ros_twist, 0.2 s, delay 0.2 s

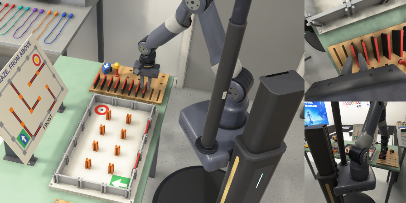R 368 250 42, 0 0 -100, 54 84 0, 20. Base. Camera -840 743 1168, 67 -30 -68, -35 -94 7

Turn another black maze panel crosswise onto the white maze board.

twist: {linear: {x: 0.004, y: -0.002, z: -0.009}, angular: {x: 0.00, y: 0.00, z: 0.00}}
gripper: {position: 0.020}
cmd_vel: {linear: {x: 0.000, y: 0.000}, angular: {z: 0.00}}
